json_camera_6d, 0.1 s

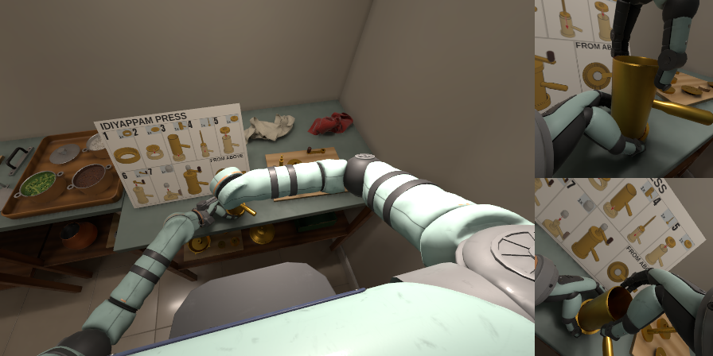R -110 46 637, 0 57 82, -21 -81 55, 65, tips 12 0 104, 20 77 105, 5 77 105. L -112 103 710, 76 29 58, 10 83 -55, 58, tips 14 -6 104, 21 -74 105, 6 -80 105. Base. Head -13 54. Camera 662, 1 -56 -83
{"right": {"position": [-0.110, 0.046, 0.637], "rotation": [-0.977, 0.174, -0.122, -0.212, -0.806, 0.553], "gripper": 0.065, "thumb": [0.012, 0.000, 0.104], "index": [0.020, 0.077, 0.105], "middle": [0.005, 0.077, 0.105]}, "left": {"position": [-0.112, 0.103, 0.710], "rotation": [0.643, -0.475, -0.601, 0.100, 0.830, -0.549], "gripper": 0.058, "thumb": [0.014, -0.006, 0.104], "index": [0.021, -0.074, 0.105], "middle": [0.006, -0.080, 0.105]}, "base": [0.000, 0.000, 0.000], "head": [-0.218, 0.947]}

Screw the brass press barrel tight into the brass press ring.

{"right": {"position": [-0.110, 0.046, 0.637], "rotation": [-0.975, 0.181, -0.127, -0.221, -0.804, 0.552], "gripper": 0.065, "thumb": [0.012, 0.001, 0.105], "index": [0.020, 0.077, 0.105], "middle": [0.005, 0.077, 0.105]}, "left": {"position": [-0.112, 0.105, 0.713], "rotation": [0.644, -0.483, -0.593, 0.102, 0.822, -0.560], "gripper": 0.043, "thumb": [0.017, -0.035, 0.099], "index": [0.018, -0.063, 0.105], "middle": [0.005, -0.062, 0.103]}, "base": [0.000, 0.000, 0.000], "head": [-0.219, 0.947]}
